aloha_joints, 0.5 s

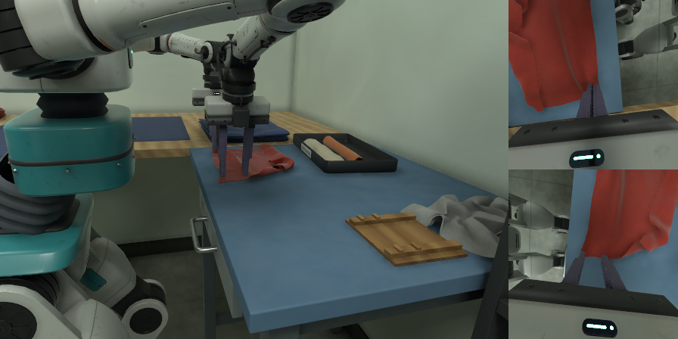R joints 104 26 -106 119 -85 64 4, 348 -16 850, 1 20 -98, 100 -5 0, 40. L joints 103 60 -106 127 -87 79 -28, 359 225 845, 0 -6 -100, -100 6 -1, 2. Torso joints 289. Base. Camera 163 -715 1087, 30 90 -31, 95 -31 3
[1.791, 1.055, -1.857, 2.216, -1.519, 1.379, -0.493, 0.02, 1.815, 0.450, -1.853, 2.084, -1.478, 1.111, 0.077, 0.31, 0.289, 0.000, 0.000, 0.000]

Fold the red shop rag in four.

[1.793, 1.055, -1.854, 2.215, -1.515, 1.383, -0.494, 0.03, 1.809, 0.433, -1.850, 2.076, -1.482, 1.105, 0.087, 0.29, 0.289, 0.000, 0.000, 0.000]
